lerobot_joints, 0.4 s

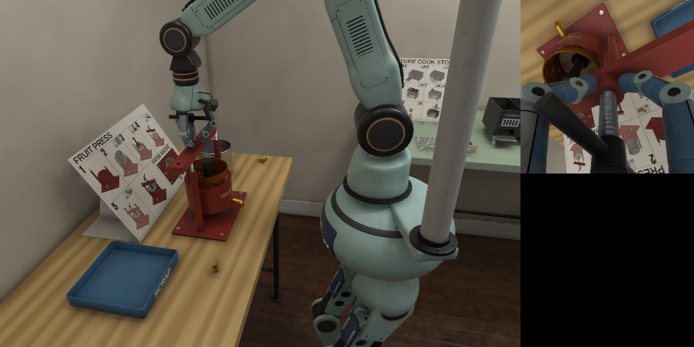R joints 10 13 107 0 57 -26, 442 -80 1108, 0 -1 -100, 96 26 0, 26, tips 0 -20 146, 18 10 146, -19 12 146. Torso joints 322. Base. Camera 291 763 1506, -2 -86 -51, -100 3 -2
{"j1.pos": 10.3, "j2.pos": 12.9, "j3.pos": 106.6, "j4.pos": 0.4, "j5.pos": 56.7, "j6.pos": -25.8, "grip.pos": 18, "thumb_x.pos": 0.0, "thumb_y.pos": -19.8, "thumb_z.pos": 145.7, "index_x.pos": 18.2, "index_y.pos": 10.3, "index_z.pos": 145.6, "middle_x.pos": -18.9, "middle_y.pos": 12.3, "middle_z.pos": 146.4, "t1.pos": 321.8, "forward.pos": 0.0, "left.pos": 0.0, "turn_left.pos": 0.0}

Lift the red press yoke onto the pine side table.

{"j1.pos": -2.3, "j2.pos": 13.7, "j3.pos": 106.7, "j4.pos": -0.2, "j5.pos": 55.6, "j6.pos": -12.9, "grip.pos": 8, "thumb_x.pos": 0.0, "thumb_y.pos": 9.5, "thumb_z.pos": 127.7, "index_x.pos": -16.5, "index_y.pos": -9.6, "index_z.pos": 117.8, "middle_x.pos": 17.6, "middle_y.pos": -11.5, "middle_z.pos": 115.2, "t1.pos": 322.1, "forward.pos": -0.1, "left.pos": 0.1, "turn_left.pos": 0.0}
